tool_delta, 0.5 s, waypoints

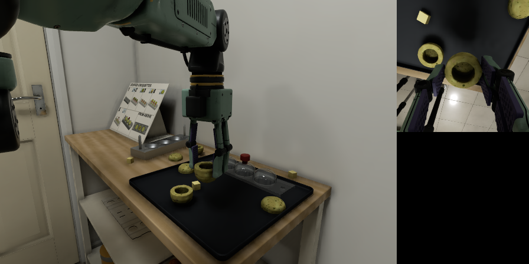R 16 164 414, 0 100 -1, 83 -1 -56, 51. Base. Camera 281, 0 23 97, 100 0 0

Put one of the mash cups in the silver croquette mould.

R635358486501501498499
